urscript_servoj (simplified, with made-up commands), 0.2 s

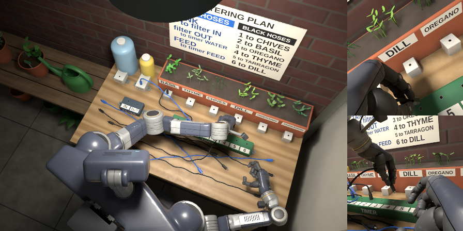R joints 45 24 1 80 82 -105 -30, 449 -281 963, 1 84 -54, 88 26 41, 26, tips 16 19 107, 16 75 107, 6 44 74, -10 40 66, -21 39 59. L joints -14 67 -57 64 21 -93 78, 567 -118 967, -1 -13 -99, -96 -27 4, 0, tips 15 -39 124, 23 -54 125, 6 -52 124, -10 -41 61, -21 -40 55. Torso joints 588. Base. Camera -33 -275 2372, 33 27 -91, 61 -79 -2
right: servoj([0.7833, 0.4221, 0.0192, 1.4004, 1.4299, -1.8361, -0.5151])
right: rq_move(187)
right: set_thumb([0.016, 0.019, 0.107])
right: set_index([0.016, 0.075, 0.107])
right: set_middle([0.006, 0.044, 0.074])
right: set_ring([-0.010, 0.040, 0.066])
right: set_little([-0.021, 0.039, 0.059])
left: servoj([-0.2439, 1.1759, -1.0026, 1.1109, 0.3598, -1.6161, 1.3661])
left: rq_move(255)
left: set_thumb([0.015, -0.039, 0.124])
left: set_index([0.023, -0.054, 0.125])
left: set_middle([0.006, -0.052, 0.124])
left: set_ring([-0.010, -0.041, 0.061])
left: set_little([-0.021, -0.040, 0.055])
set_torso([0.588])
set_base([0.000, 0.000, 0.0000])

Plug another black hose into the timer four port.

right: servoj([0.7770, 0.4021, 0.0242, 1.4036, 1.4461, -1.8296, -0.5268])
right: rq_move(185)
right: set_middle([0.006, 0.043, 0.074])
left: servoj([-0.2421, 1.1429, -1.0204, 1.0941, 0.3373, -1.5866, 1.3715])
left: set_thumb([0.015, -0.041, 0.123])
left: set_index([0.024, -0.053, 0.124])
left: set_middle([0.006, -0.053, 0.124])
left: set_ring([-0.010, -0.040, 0.061])
set_base([0.000, 0.000, 0.0001])
